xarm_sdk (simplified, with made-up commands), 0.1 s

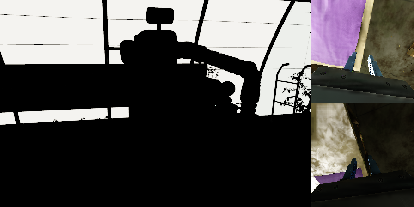R 725 245 874, 0 -5 -100, 7 100 -5, 34. L 954 228 875, 0 -5 -100, 7 100 -5, 36. Base. Camera 1839 -421 1282, -95 22 -23, 22 98 1
right.set_servo_cartesian([725.1, 245.2, 873.8, -177.3, 0.0, 176.0])
right.set_gripper_position(266)
left.set_servo_cartesian([953.6, 228.0, 874.7, -177.4, 0.1, 176.2])
left.set_gripper_position(275)
base.move(0.0, 0.0, 0.0)

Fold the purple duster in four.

right.set_servo_cartesian([725.5, 244.8, 873.7, -177.3, 0.0, 176.0])
left.set_servo_cartesian([954.1, 227.6, 874.5, -177.4, 0.1, 176.1])
base.move(18.2, -9.3, 0.0)
